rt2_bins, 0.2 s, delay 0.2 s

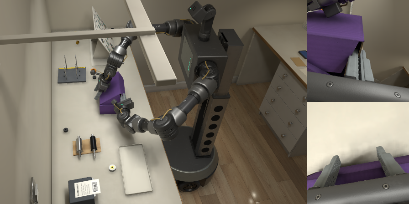R 681 4 67, 46 0 -89, 1 -100 0, 70. L 518 101 127, -3 -100 -7, -88 -1 47, 2. Base. Camera 611 1418 1341, -15 -71 -69, -99 14 7

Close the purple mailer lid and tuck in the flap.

0 128 128 128 128 128 128 93 124 128 132 127 153 128 220 128 128 128
